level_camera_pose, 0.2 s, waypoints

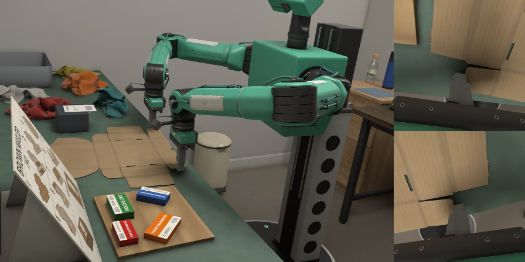R -129 548 1480, -2 100 6, -34 -6 94, 0. L -5 548 1135, 2 100 -6, -33 6 94, 0. Base. Camera 1395, 3 35 94, 100 -8 0
R468637620498600506466494594000 L499637534502600494467506594000 B500500500

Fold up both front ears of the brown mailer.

R469633618499600503465497594000 L498633536502600497467503594000
